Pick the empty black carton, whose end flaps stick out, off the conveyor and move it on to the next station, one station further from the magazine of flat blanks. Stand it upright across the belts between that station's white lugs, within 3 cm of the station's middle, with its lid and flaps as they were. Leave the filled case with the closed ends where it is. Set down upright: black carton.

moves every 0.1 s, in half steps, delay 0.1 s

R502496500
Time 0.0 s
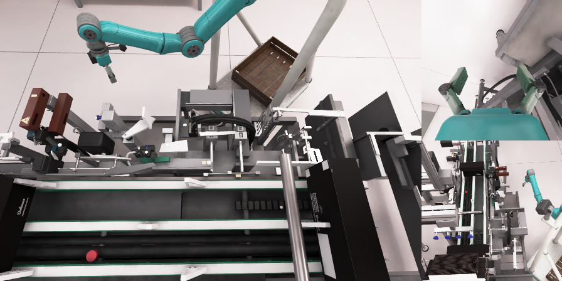C569 R388694405490599493553499415096

R504490494500496504500
R506480482500488508500
R510462464500478514500
R515444450500468522500
R519432440500460526500
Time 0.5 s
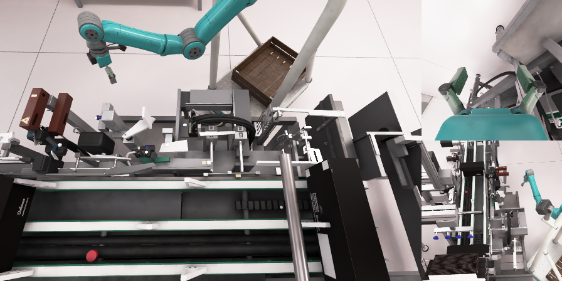C569 R389688399483598491563504422096

R521424436502456530500
R525418436504456532500
R529418438504456530500
R531418440504456530500
R533420442506456532500
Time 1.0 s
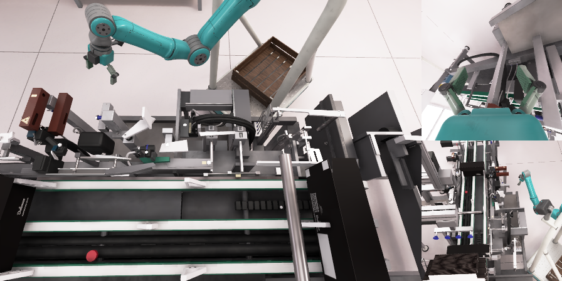C569 R396667381461590483585529455096

R537422442508454532500
R541422444508454530500
R545424445510456530500
R549428445510456530500
R555432445512456530500
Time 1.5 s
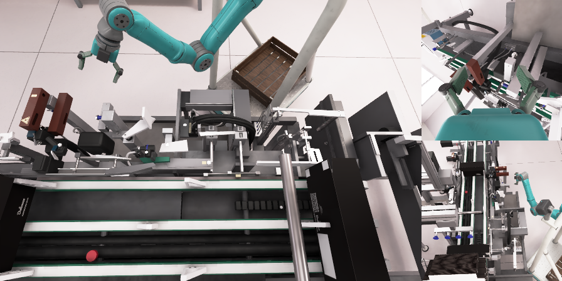C569 R407646365445578470582557497096

R559434445512456530500
R563438445514456530500
R567442445514456530500
R571448445514456528500
R575452445516456528500
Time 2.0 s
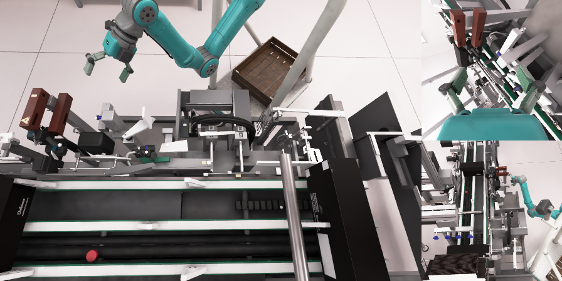C569 R424629349440567455555575537096

R581458445516456528500
R585464445516456528500
R587468447516456528500
R591472447516456526500
R593476447516458524500
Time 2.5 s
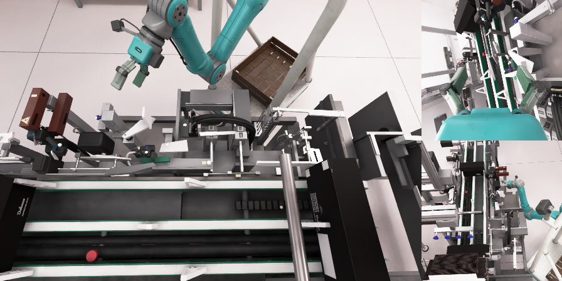C569 R447619333445560441512575565096

R595482449514458524500
R597486451514458524500
R597490453514460522500
R597492455512462522500
R597496455512462522500
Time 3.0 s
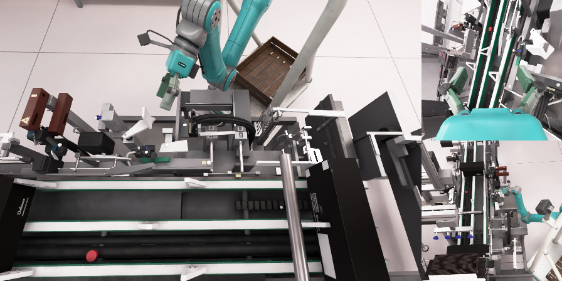C569 R474615318457558431468562572096

R600500457512462520500
R602502459510464518500
R602504459510466518500
R602506461510466518500
R602506463508466516500
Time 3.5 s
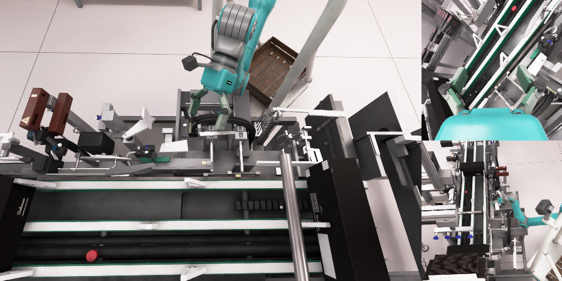C569 R502616305471559425434544561096

R602508465508468514500
R602510467508470514500
R602512467506472514500
R602514467506474514500
R602514469506474514500
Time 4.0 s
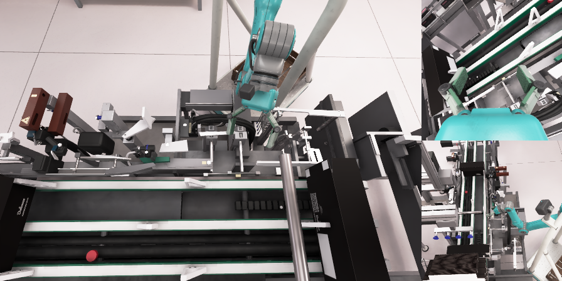C569 R530620294484562423414529541096

R602516471506474512500
R602518473504476512500
R602518475504478512500
R602520477504480510500
R602520477502482510500
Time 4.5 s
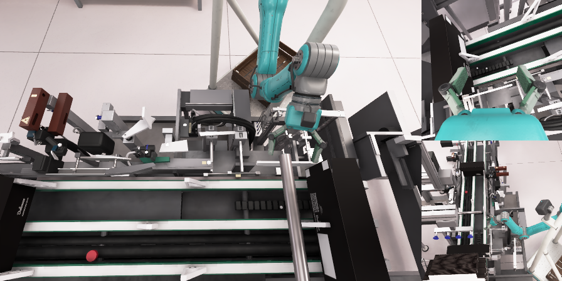C569 R559626285493566425404515522096

R602522477502482510500
R602522479502484510500
R602524483502486510500
R598524485500486510500
R590522487500488508500
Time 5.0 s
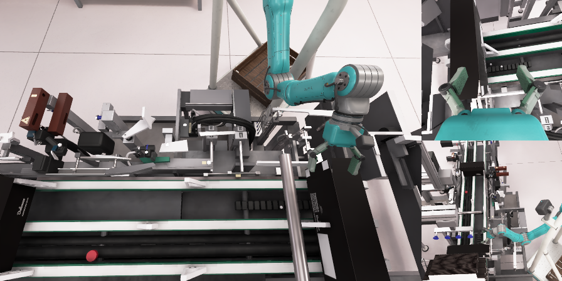C569 R587633278498567426400505507096

R572518491500490506500
R552512495498494504500
R530504500498496502500
hold
R500498502
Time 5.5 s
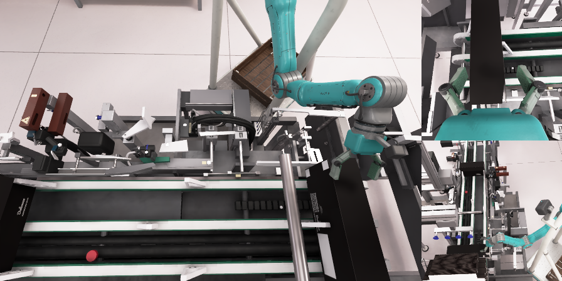C569 R602637275500567426400500500096

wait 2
R500496504
hold
R500494506
R500492506
hold
